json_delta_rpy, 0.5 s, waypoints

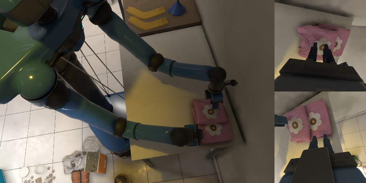R 658 -94 96, 37 38 -85, 37 -90 -24, 23. L 690 77 106, 17 -19 -97, 40 -89 24, 23. Base. Camera 587 -365 1108, -27 35 -89, 93 35 -14

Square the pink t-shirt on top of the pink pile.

{"right": {"position": {"x": -66.7, "y": 56.9, "z": -2.7}, "rotation": {"roll": -9.5, "pitch": 3.6, "yaw": 1.8}, "grip": 0.43}, "left": {"position": {"x": 0.1, "y": 44.2, "z": -5.5}, "rotation": {"roll": 4.0, "pitch": -1.6, "yaw": 0.7}, "grip": 0.43}}
